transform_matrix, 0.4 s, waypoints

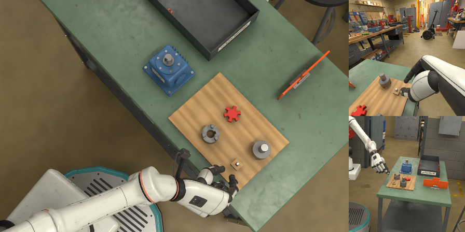R 497 -275 119, 64 -4 -77, -8 -100 -1, 6, tips 21 46 177, 22 86 178, 9 62 106, -14 57 94, -31 55 85. Camera 330 -216 1311, 18 14 -97, 61 -79 0
matrix: 0.767 -0.077 0.637 0.497 -0.064 -0.997 -0.044 -0.275 0.638 -0.007 -0.770 0.119; gripper: 0.006; thumb: 0.021 0.046 0.177; index: 0.022 0.086 0.178; middle: 0.009 0.062 0.106; ring: -0.014 0.057 0.094; little: -0.031 0.055 0.085

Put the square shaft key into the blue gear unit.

matrix: 0.735 -0.270 0.622 0.507 -0.209 -0.963 -0.172 -0.279 0.645 -0.004 -0.764 0.073; index: 0.022 0.087 0.178; little: -0.030 0.055 0.085
